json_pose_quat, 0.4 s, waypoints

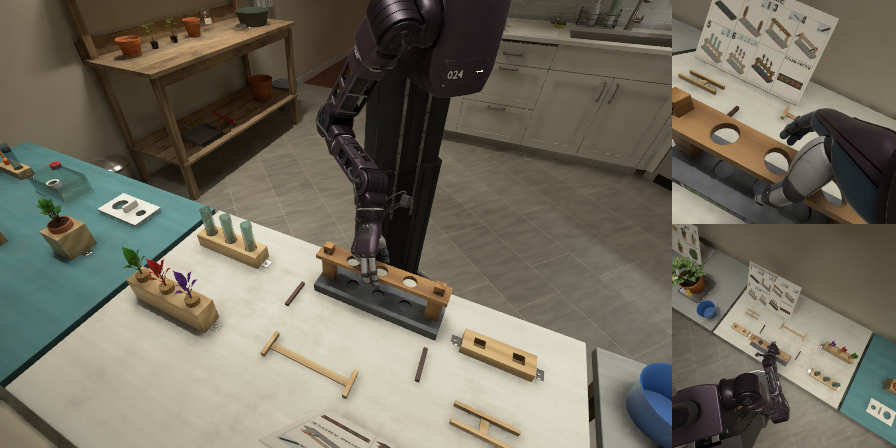R 304 -262 119, 27 25 -93, 69 -72 1, 63, tips 13 1 105, 20 77 105, 6 77 105, -8 35 48, -18 34 44. Base. Camera 774 -529 724, -71 24 -66, 33 95 0
{"arm": {"position": [0.304, -0.262, 0.119], "rotation": [0.065, -0.912, -0.366, -0.173], "gripper": 0.063, "thumb": [0.013, 0.001, 0.105], "index": [0.020, 0.077, 0.105], "middle": [0.006, 0.077, 0.105], "ring": [-0.008, 0.035, 0.048], "little": [-0.018, 0.034, 0.044]}, "base": [0.000, 0.000, 0.000]}

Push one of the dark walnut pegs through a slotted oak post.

{"arm": {"position": [0.302, -0.264, 0.128], "gripper": 0.071, "thumb": [0.013, -0.003, 0.104], "index": [0.020, 0.081, 0.105], "middle": [0.006, 0.081, 0.105], "ring": [-0.008, 0.033, 0.054], "little": [-0.018, 0.033, 0.050]}}
